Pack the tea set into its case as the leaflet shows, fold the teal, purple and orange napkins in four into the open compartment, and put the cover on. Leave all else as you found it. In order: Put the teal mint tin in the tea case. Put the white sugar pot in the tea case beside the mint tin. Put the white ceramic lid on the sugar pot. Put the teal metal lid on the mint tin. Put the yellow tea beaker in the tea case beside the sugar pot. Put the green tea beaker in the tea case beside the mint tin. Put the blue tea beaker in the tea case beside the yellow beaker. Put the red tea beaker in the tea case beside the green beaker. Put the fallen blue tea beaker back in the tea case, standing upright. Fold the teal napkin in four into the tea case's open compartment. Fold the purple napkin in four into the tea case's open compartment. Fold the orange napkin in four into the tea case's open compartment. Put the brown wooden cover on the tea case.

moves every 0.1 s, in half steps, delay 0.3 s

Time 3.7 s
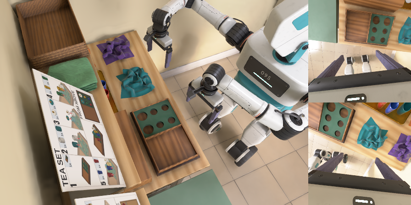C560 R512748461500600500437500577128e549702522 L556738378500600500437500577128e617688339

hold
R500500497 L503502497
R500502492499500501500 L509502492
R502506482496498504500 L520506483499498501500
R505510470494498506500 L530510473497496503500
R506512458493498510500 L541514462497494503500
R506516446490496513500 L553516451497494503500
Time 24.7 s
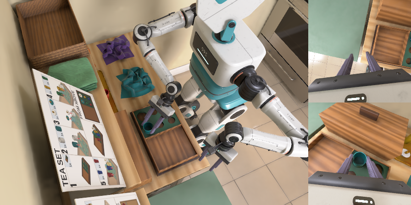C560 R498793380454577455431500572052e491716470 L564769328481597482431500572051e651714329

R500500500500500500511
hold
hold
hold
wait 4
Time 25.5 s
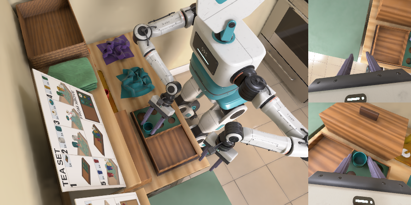C560 R498793380454577455431500572063e491716470 L564769328481597482431500572051e651714329

R501498501
R504494504
R506486506
R507478510
R510472513
R511468517
R501468524500504500500
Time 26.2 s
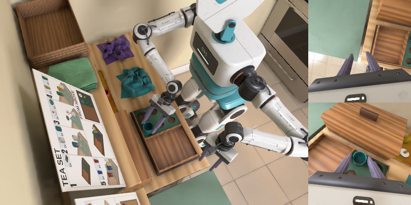C560 R499791381454577455431500572063e491715470 L564769328481597482431500572051e651714329

R487472532501508501500
R473478544501510501500
R458482552499512501500
R446488559499514501500
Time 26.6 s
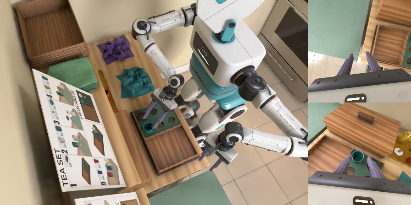C560 R500785386453576456432500573063e489711473 L564769328481597482431500572051e651714329

R437490564500516503500
R436492566500518503500
R436492566499518501500
R433492566499518501500
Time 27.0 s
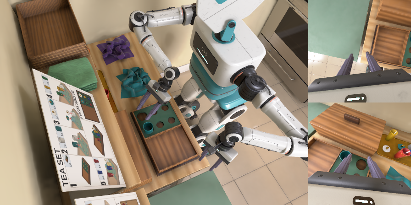C560 R490781398448576460439500579063e486708483 L564769328481597482431500572051e651714329

R430492563500518503500
R429492559500520503500
R426492556500520503500
R425494554500520503500
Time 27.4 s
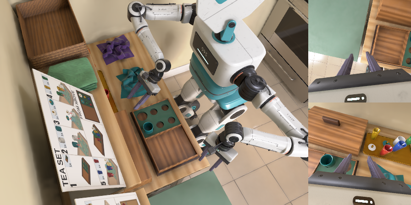C560 R476779412442575467450500587063e483706497 L564769328481597482431500572051e651714329

R423494553499522504497
R423492553499522504500
R423492553499520504500
R423494553500520503500
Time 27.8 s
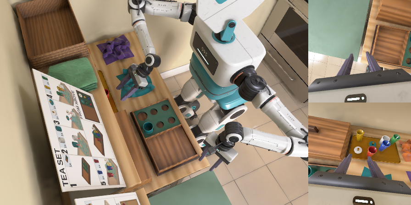C560 R460778424436573476464500593063e483705509 L564769328481597482431500572051e651714329

R425494552501520504500
R427496546500518506500
R430502540499516504500
R436510529499514501500
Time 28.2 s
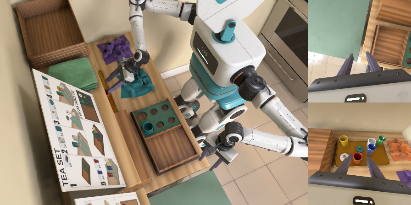C560 R443776436432571486479500598060e484706517 L564769328481597482431500572051e651714329

R439514518500510500500
R445520507500506500500
R448522501500504500500
R449524500500504503500
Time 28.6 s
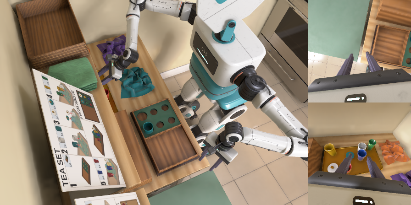C560 R429777443429570493489500599060e485707520 L564769328481597482431500572051e651714329

R452524500500504503500
R459520498500502500500
R466516500500502500500
R476510498
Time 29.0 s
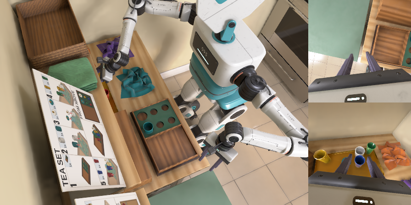C560 R416782444428570496494500600060e484710516 L564769328481597482431500572051e651714329

R487506498
R494504500
hold
hold
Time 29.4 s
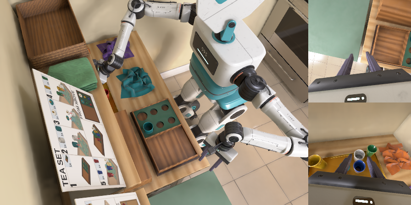C560 R410785444428570497495499600060e483713512 L564769328481597482431500572051e651714329

hold
R500502500
R497504500
R492508500
R487512498
R486516497
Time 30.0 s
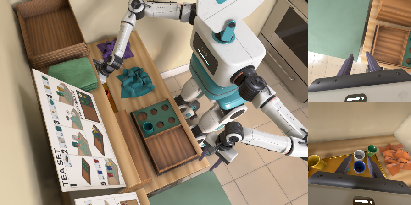C560 R409786444428569497495499600060e483713512 L564769328481597482431500572051e651714329

R484518498
R484518498499500499500
R486518500
R487514498
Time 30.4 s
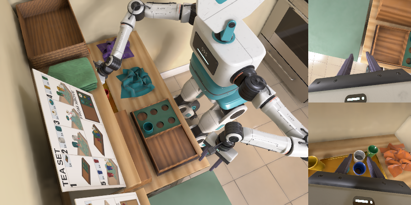C560 R407788444428570497495499600060e483715510 L564769328481597482431500572051e651714329

R490514498
R490512498
R492510500
R494506500
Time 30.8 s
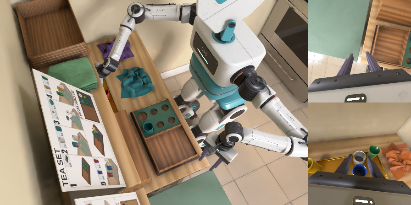C560 R404792444429570496495500600060e483717508 L564769328481597482431500572051e651714329

R497504500
hold
hold
hold
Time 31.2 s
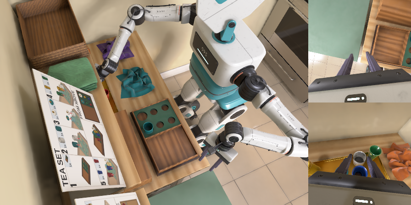C560 R402794443429570496495500600060e483718507 L564769328481597482431500572051e651714329

R500500500500500500485
hold
hold
hold
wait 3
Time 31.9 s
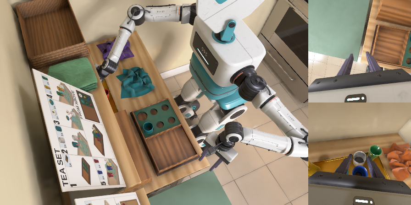C560 R402795443429570496495500600054e483719507 L564769328481597482431500572051e651714329

R500500500499500501492
hold
R500500500500500500500
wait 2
R500498500
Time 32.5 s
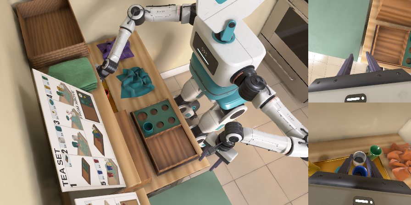C560 R402794443428570496495500600052e483719507 L564769328481597482431500572051e651714329

R499496499
R499490499
R500484497
R500478497
R499474496
R500474494
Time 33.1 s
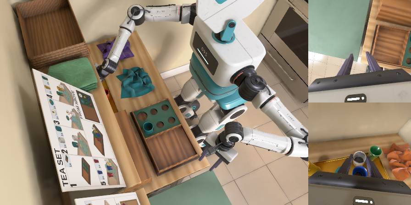C560 R402794443428570496495500600052e483718507 L564769328481597482431500572051e651714329

R503474489501500501500
R504474482
R510476476
R514478472
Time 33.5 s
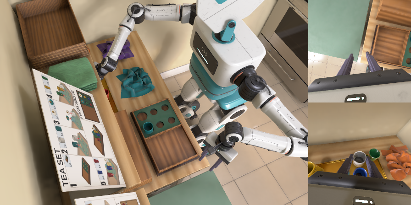C560 R402789442429570496495500600052e483716507 L564769328481597482431500572051e651714329

R519478470
R523478472e500484483
R529478475e502480490
R536478479
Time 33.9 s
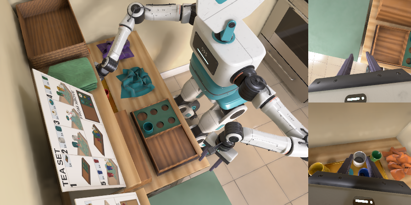C560 R404784438428569497495500600052e483714504 L564769328481597482431500572051e651714329

R540478483
R544478488500498500500
R547480491
R554484495500494500500
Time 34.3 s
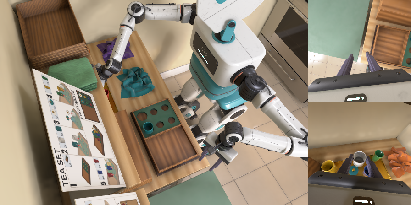C560 R410779432428569497495500600052e483710502 L564769328481597482431500572051e651714329

R559488498500492500500
R562490501500490500500
R564492502500490500500
R566496502501488499500
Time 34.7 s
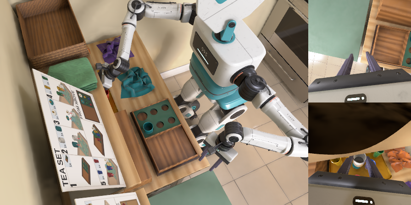C560 R420775430428569495492500600052e483707504 L564769328481597482431500572051e651714329

R569496499501488499500
R572500491500488500500
R575504485500486500500
R579510478500484500500
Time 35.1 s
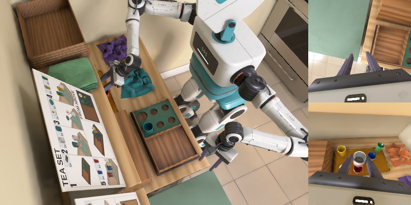C560 R433773430428569490486500599052e483704509 L564769328481597482431500572051e651714329

R582512472500484500500
R584516468501484499500
R584514465501484499500
R581514465499484499500
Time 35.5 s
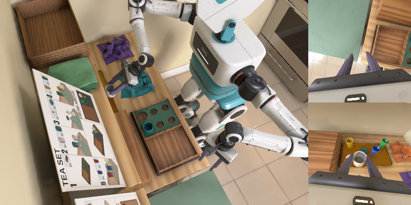C560 R451773427430569481474500597052e483704510 L564769328481597482431500572051e651714329

R578514463499484499500
R573514460500484500500
R565514455500486500500
R556514454500486500500
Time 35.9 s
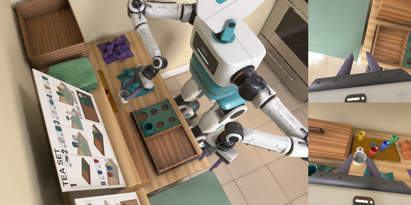C560 R469777420433569473462500593052e483706502 L564769328481597482431500572051e651714329

R547512451500488500500
R539514457500490500500
R530516465499492499500
R517516475
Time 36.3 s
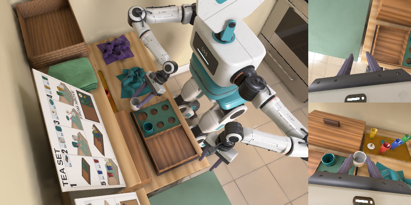C560 R483780410437569466452500588052e484709491 L564769328481597482431500572051e651714329

R510512482500498500500
R507508490
R504506496
hold
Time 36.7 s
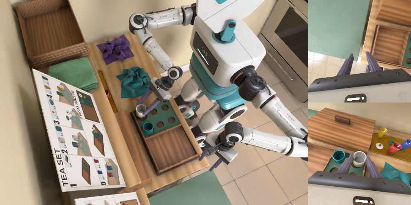C560 R490783402439569462448500585052e486712482 L564769328481597482431500572051e651714329

hold
hold
R500500500
R500502500
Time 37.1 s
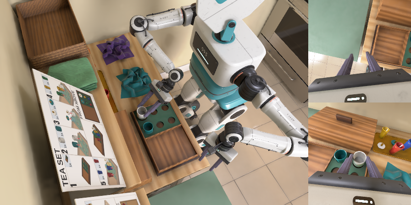C560 R491785401439569462447500585052e486713481 L564769328481597482431500572051e651714329

R499504501
R499508501
R499510501
R500512500
R500512500
R500510500
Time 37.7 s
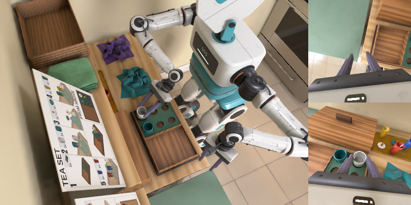C560 R491786401439569462447500585052e486713481 L564769328481597482431500572051e651714329

R500510500
R501512499
R501512499
R500510500
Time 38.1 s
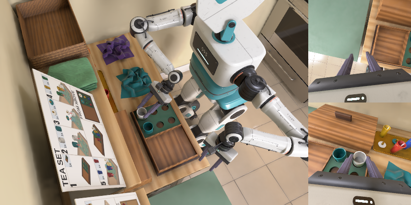C560 R491788401439569462447500585052e486715480 L564769328481597482431500572051e651714329

R499508501
R499506501
R500506500
hold
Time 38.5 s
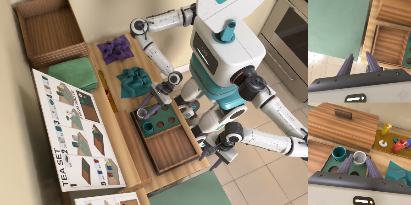C560 R491791401439569462447500585052e487716480 L564769328481597482431500572051e651714329

R500500500
hold
hold
hold
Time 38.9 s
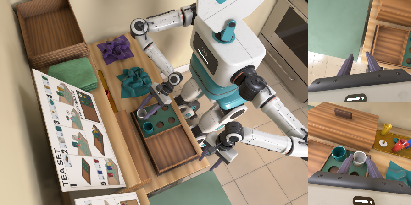C560 R491791401438569462447500585052e487717480 L564769328481597482431500572051e651714329

hold
hold
R500500500500500500511
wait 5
R501498501
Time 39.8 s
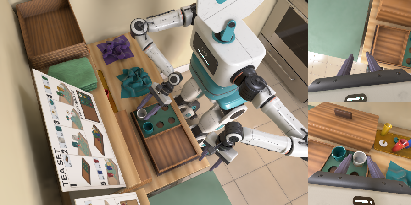C560 R491791401439569462447500585063e487717480 L564769328481597482431500572051e651714329

R503494503
R504486504
R507480504500500500496
R507474504
R504472507500500500489
R496474513501500499500
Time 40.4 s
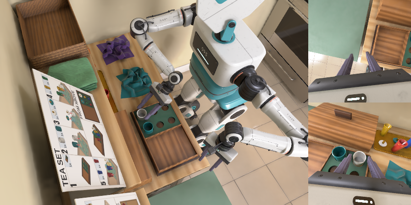C560 R491790401439569462447500585063e487716480 L564769328481597482431500572051e651714329

R483478517503502497487
R467486521503502494500
R453492526503502494493
R442496529503502494500
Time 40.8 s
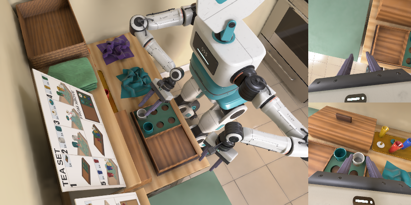C560 R492785403439569462447500585052e486712482 L564769328481597482431500572051e651714329

R437498531504502493494
R435498530504502493500
R436500529504502493500
R436504526504502493500
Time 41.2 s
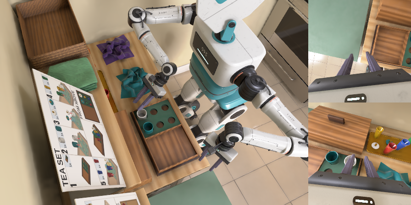C560 R482782409441573465449500586038e484709492 L564769328481597482431500572051e651714329

R436506521504502493500
R438510514503502494500
R441516505503502494500
R443522497504502496500
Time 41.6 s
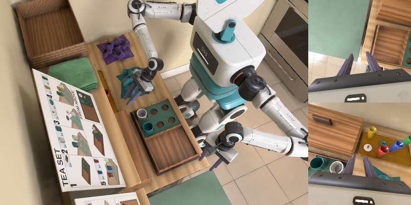C560 R468782415445577468450500586032e483706504 L564769328481597482431500572051e651714329

R446524491503502497500
R451526490500502497500
R456526490500500497500
R463526488501500499500
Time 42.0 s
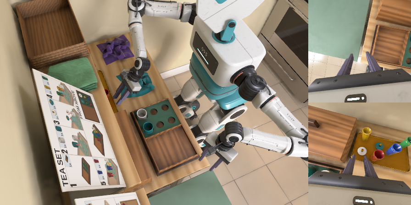C560 R455785416448580471451500587032e483707507 L564769328481597482431500572051e651714329

R472526488
R480526491
R483524494500500500500
R486524491
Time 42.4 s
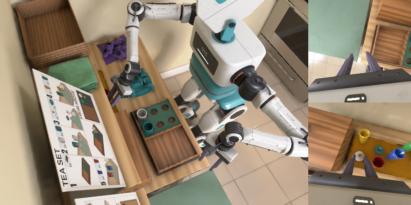C560 R446790414450582472452500587032e483711503 L564769328481597482431500572051e651714329

R487524493
R489520494
R492516494
R494510497
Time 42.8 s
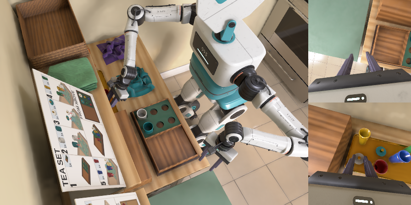C560 R441796412450582472452500588032e483714500 L564769328481597482431500572051e651714329

R496506499
hold
R500502500
hold
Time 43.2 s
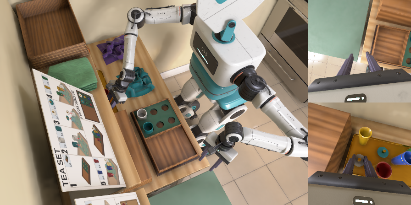C560 R439800411450582472452500588032e483716499 L564769328481597482431500572051e651714329

hold
R500500500500500500476
hold
hold
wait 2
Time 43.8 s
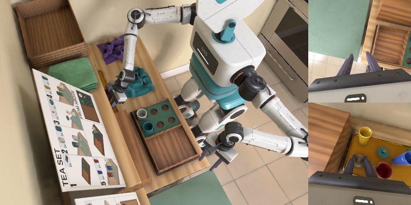C560 R439801411450582472452500588032e483717498 L564769328481597482431500572051e651714329

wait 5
R500498500
R501494501
R503488500
R504482501
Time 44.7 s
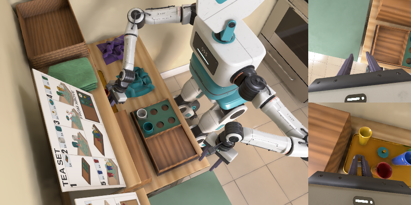C560 R439801411450582472452500588013e483717498 L564769328481597482431500572051e651714329

R510474504
R518466507
R528462509
R535460513
